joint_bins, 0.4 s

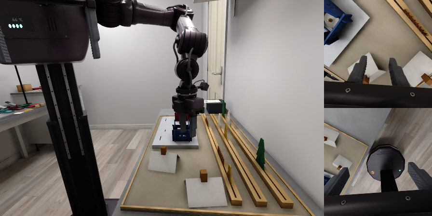R joints 145 -10 -133 96 -29 48 -158, 439 69 378, 0 0 -100, 0 -100 0, 110. L joints 43 85 -73 114 -63 -15 29, 328 393 120, 0 0 -100, 100 8 0, 40. Torso joints 838. Base. Camera 739 104 349, -87 41 -27, 45 89 -7

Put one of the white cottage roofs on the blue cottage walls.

128 128 128 128 128 128 128 255 152 86 124 91 106 127 217 94 128 128 128 128
